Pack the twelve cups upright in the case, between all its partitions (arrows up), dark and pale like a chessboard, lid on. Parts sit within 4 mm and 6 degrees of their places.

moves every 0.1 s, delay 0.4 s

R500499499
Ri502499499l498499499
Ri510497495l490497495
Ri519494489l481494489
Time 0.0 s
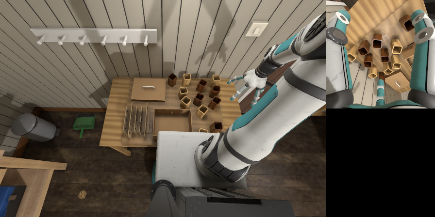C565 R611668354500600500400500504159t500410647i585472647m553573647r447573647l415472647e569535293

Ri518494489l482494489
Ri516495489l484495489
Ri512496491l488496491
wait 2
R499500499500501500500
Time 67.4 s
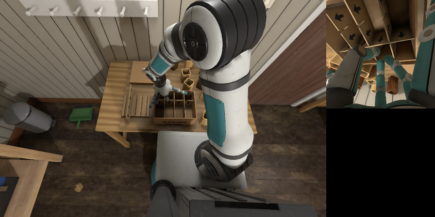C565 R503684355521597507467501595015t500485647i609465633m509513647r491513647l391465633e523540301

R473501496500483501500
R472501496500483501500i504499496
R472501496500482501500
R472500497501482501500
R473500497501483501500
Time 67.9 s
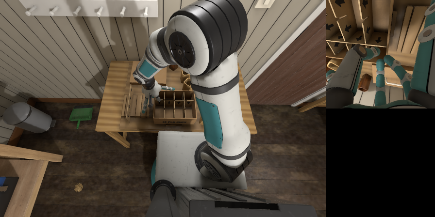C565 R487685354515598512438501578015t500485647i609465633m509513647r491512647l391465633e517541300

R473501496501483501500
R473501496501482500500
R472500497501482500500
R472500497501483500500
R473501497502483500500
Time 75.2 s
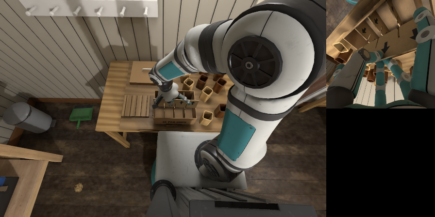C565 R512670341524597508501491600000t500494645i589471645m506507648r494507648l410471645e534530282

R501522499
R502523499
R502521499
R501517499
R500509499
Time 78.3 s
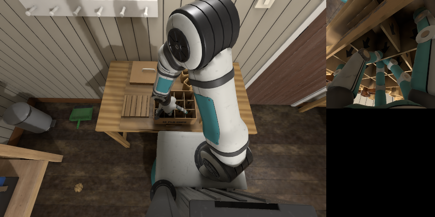C565 R512701341525596511498489599000t500494645i589471645m506507648r494507648l411471645e517544305

R501496499m500500499r500500499
R502490499499500500500t500500499m500500499r500500499
R505482499498500500500t500499499i502500499m500501499r499501499l498499499
R513473500495501500500t500495500i503499499m502504499r497504499l497499499
R520468504492501501500t500489500i513496493m504506499r496507499l487496493
R515474521494500502500t500487501i516495490m505508499r495508499l487496492
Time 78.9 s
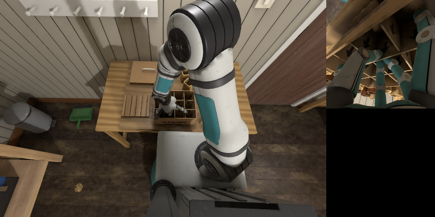C565 R512700341525596511498489599005t500492646i589471645m507508648r493508648l411471645e518544305

R506484540498500503500t500489501i515495490m506508500r495508500l490496493
R502494551499500503500i511496492m504506500l490496491
R502499553499500503500t500498501i508498494l489496491
R503501552500499504500i504499496
R503502552501499504500l494498494
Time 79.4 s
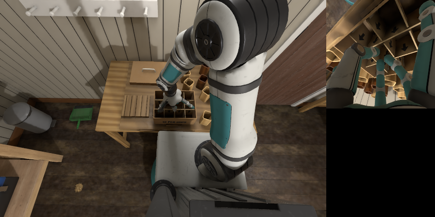C565 R518687345523597502498498600019t500482645i600468639m510513647r490514647l400468640e528537299

R503503551501500504500i501499498l496499496
R502503552500500504500i502499498l496499496
R502503552500499504500i502499498l498499498
R502503551501499504500
R503503551501499504500i504499496l498499498
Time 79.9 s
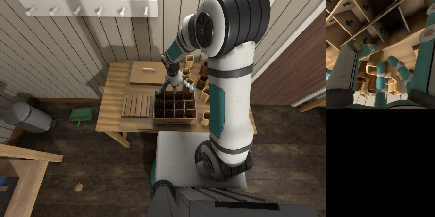C565 R519686373516599501498500600032t500476647i610464632m514519647r486519647l391464632e530545312

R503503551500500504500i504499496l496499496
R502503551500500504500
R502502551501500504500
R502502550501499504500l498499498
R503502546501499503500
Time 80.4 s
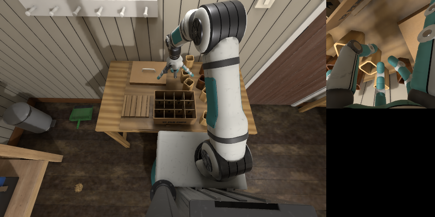C565 R519688403509600500497500600032t500476647i609465633m514519647r486519647l391464633e532558328

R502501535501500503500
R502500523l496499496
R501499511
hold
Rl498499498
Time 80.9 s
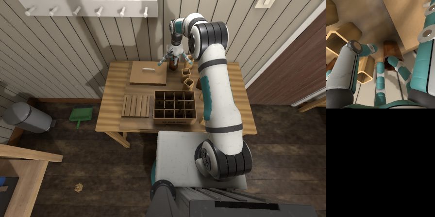C565 R520690431502600499496501600032t500476647i609465633m514519647r486519647l391464633e534580342

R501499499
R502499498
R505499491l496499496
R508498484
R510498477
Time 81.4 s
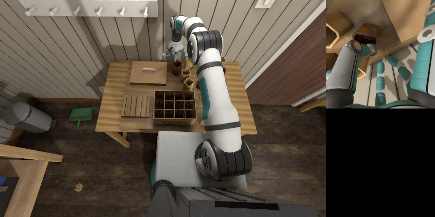C565 R520691437500600500496500600032t500476647i609465633m514519647r486519647l391465633e535587344

R512499473
R510499477
R507498484
R504499492
R503499497
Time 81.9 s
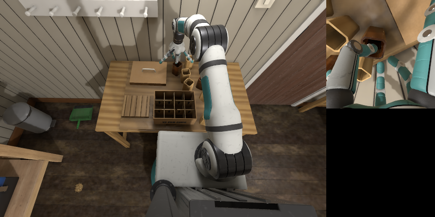C565 R523691431500600500496500600032t500476647i609465633m514519647r486519647l391465633e536580342

hold
hold
R500505499
R501511498
R501513498
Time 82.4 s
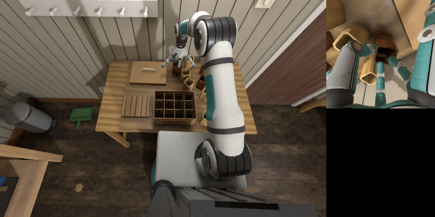C565 R526691424500600500496500600032t500476647i609465633m514519647r486519647l391465633e538573339

R501511499
R501509499
R501508499
hold
hold
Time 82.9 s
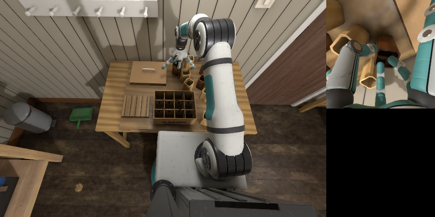C565 R526695424500600500496500600032t500476647i609465633m514519647r486519647l391465633e537575340

R501499499
hold
Rt500502500m499499500r502498500
Rt500506500m497496500r504495500
Rt500509500m495493500
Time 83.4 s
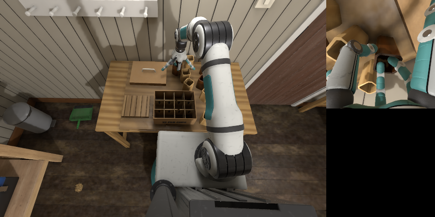C565 R526699424500600500496500600032t500476647i609465633m514519647r486519647l391465633e537577341

Rt500505500r504495500
Rt500500499m496495500r504495500
Rt500502499m499499499r501498499
Rt500509496i503499498m496495496r503495496l497499498
Rt500515493i499500500m494492494r506492493l501500500
R501497499t500516491i496501503m493490493r507490492l504501503
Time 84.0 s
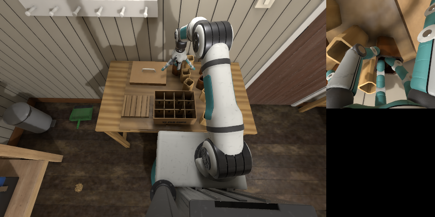C565 R526699424500600500496500600018t500483647i609465633m510513647r490514647l391465633e537577341

R501488499i494502505l506502505
R500477498i494502505l506502505
R500463496500499500500t500511493i494502505r505491495l506502505
R499453492500498501500i494502504l506502504
R495449484501495501500i494502504l505502504
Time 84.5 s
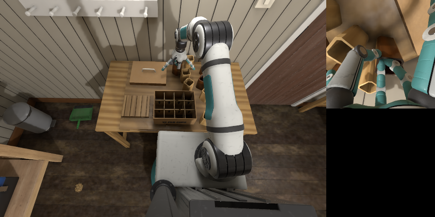C565 R526698424500600500496500600007t500489644i607465634m506510644r494510644l393465634e537577341

R492453475501492500500
R488462465501489501500i496501502l503501502
R485473457501487501500i496501502l499500499
R484485451501485501500
R483494449501484501500i496501502l500500499
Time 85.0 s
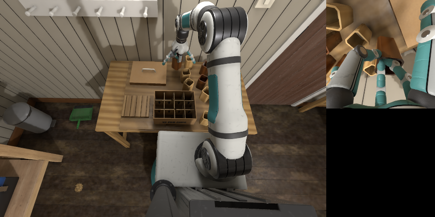C565 R524676419499600501491499600007t500489644i598468641m506510644r494510644l401468641e538563332

R482500448501484501500l503501502
R482503448501484501500i497501502l505501503
R482504448501484501500i497501501l505502503
R483504448502484501500i498501501l502501501
R483504450502484501500
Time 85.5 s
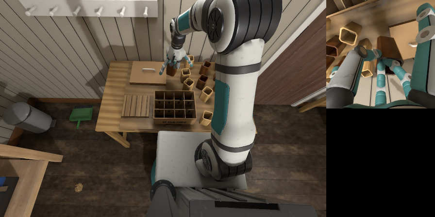C565 R515666394497600504464496593007t500489644i593469643m506510644r494510644l402468641e536544314

R484504454501485501500i499501500l502500500
R488503464501489501500
R493501475501493501500l503501501
R497500487500496500500
hold
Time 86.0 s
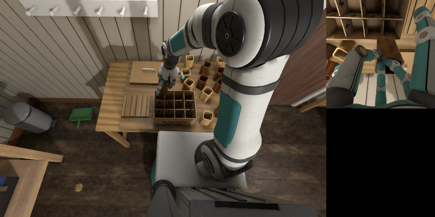C565 R505669366495600506437492577007t500489644i590471645m506510644r495510644l406470643e535535297

hold
hold
R501503500501500501500
R500506500
R500507500501500501500
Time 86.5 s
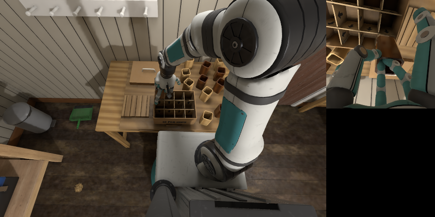C565 R501670357494600506430491571007t500489644i588471645m506510644r495510644l410471644e535532291

R499507501502499501500
R498507503
R496506504
R497507503500500500500
R500509500499500499500
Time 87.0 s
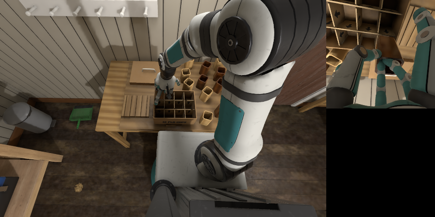C565 R501673358493599508430489570007t500489644i589471645m506510644r495510644l410471644e534533292

R501510499499500498500l501500501
R501510499499500499500
R501506499
hold
R501499499500500500500
